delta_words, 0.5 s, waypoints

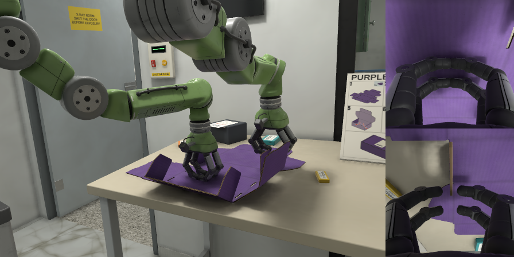R 223 299 889, 6 99 8, -80 0 60, 20, tips 18 -18 130, 18 19 130, -18 19 130, -18 -19 130. L 11 354 864, 1 100 1, -78 0 63, 0, tips 19 6 128, 18 -4 128, -18 -4 128, -18 6 128. Base. Camera 352, -1 22 97, 100 6 0

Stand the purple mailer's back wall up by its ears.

R left 1 down 7 away 3 tipaway 0 close 12t500505500i500491500m500491500r500509500 L left 5 down 17 near 2 tipnear 1 tipleft 1t500486491i500523484m500523483r500476483 B500500500
